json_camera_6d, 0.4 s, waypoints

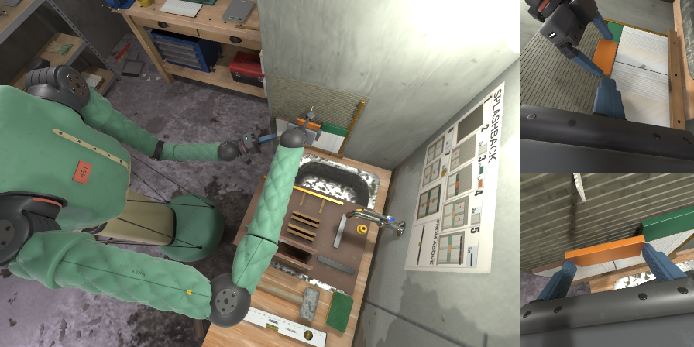R 191 -187 948, 40 -39 83, 89 38 -25, 99. L 57 -156 984, 95 -29 -12, 22 33 92, 0. Base. Camera 1053, -10 -37 -93
{"right": {"position": [0.191, -0.187, 0.948], "rotation": [0.217, -0.840, -0.497, 0.892, 0.377, -0.248], "gripper": 0.099}, "left": {"position": [0.057, -0.156, 0.984], "rotation": [0.222, 0.898, -0.380, 0.219, 0.334, 0.917], "gripper": 0.000}, "base": [0.000, 0.000, 0.000]}

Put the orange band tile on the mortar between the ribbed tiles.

{"right": {"position": [0.192, -0.189, 0.949], "rotation": [0.217, -0.840, -0.497, 0.892, 0.377, -0.248], "gripper": 0.090}, "left": {"position": [0.074, -0.158, 0.979], "rotation": [0.222, 0.897, -0.382, 0.238, 0.331, 0.913], "gripper": 0.000}, "base": [0.000, 0.000, 0.000]}
